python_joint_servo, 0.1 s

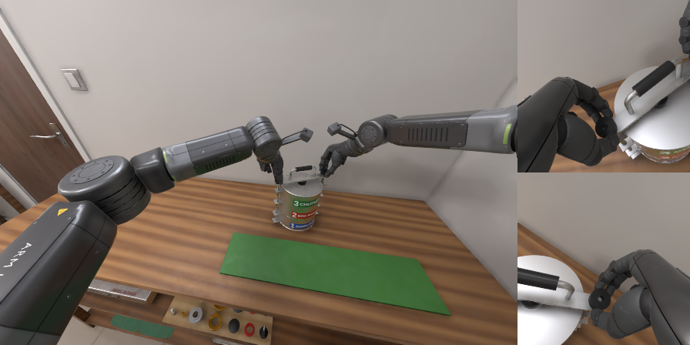R joints -45 146 33 80 124 -32 33, 634 -247 216, 1 24 -97, 100 -3 0, 21, tips 14 29 124, 23 66 125, 6 65 124, -10 40 61, -21 40 56. L joints 101 9 -85 76 65 -73 75, 593 -76 216, -1 -24 -97, -100 -1 1, 20, tips 18 -30 123, 24 -65 124, 5 -66 124, -10 -40 62, -21 -40 56. Torso joints 262. Base. Head -1 29. Camera 118 -3 551, 84 -1 -55, -1 -100 0
right.servo_j([-0.788, 2.555, 0.581, 1.388, 2.156, -0.564, 0.569])
right.gripper.move(0.021)
right.move_thumb(0.014, 0.029, 0.124)
right.move_index(0.023, 0.066, 0.125)
right.move_middle(0.006, 0.065, 0.124)
right.move_ring(-0.010, 0.040, 0.061)
right.move_little(-0.021, 0.040, 0.056)
left.servo_j([1.757, 0.158, -1.477, 1.320, 1.134, -1.275, 1.307])
left.gripper.move(0.020)
left.move_thumb(0.018, -0.030, 0.123)
left.move_index(0.024, -0.065, 0.124)
left.move_middle(0.005, -0.066, 0.124)
left.move_ring(-0.010, -0.040, 0.062)
left.move_little(-0.021, -0.040, 0.056)
torso.move(0.262)
base.move(0.000, 0.000, 0.000)
head.move(-0.009, 0.513)

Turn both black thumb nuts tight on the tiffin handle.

right.servo_j([-0.781, 2.571, 0.617, 1.462, 1.789, -0.646, 1.129])
right.gripper.move(0.006)
right.move_thumb(0.018, 0.043, 0.121)
right.move_index(0.023, 0.056, 0.123)
right.move_middle(0.006, 0.059, 0.122)
right.move_ring(-0.010, 0.040, 0.058)
right.move_little(-0.021, 0.040, 0.054)
left.servo_j([1.735, 0.199, -1.454, 1.279, 1.271, -1.144, 0.979])
left.gripper.move(0.005)
left.move_thumb(0.017, -0.054, 0.114)
left.move_index(0.023, -0.054, 0.121)
left.move_middle(0.005, -0.054, 0.120)
left.move_ring(-0.010, -0.040, 0.059)
left.move_little(-0.020, -0.040, 0.054)
